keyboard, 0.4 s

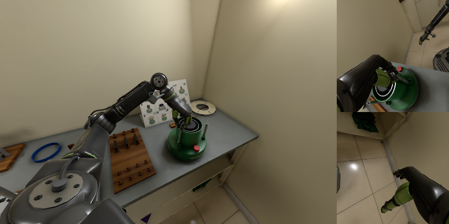R 384 926 -101, 11 97 -20, 49 12 86, 96, tips 15 -12 123, 21 106 124, 4 106 125, -13 107 122, -28 104 102. L 57 352 388, 1 100 0, -94 1 33, 2, tips 15 -38 125, 24 -56 126, 6 -55 125, -10 -43 56, -22 -41 51. Base. Head 34 35. Camera 1437, 0 57 82, 100 0 0

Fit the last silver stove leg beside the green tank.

L> f9 w1 x2
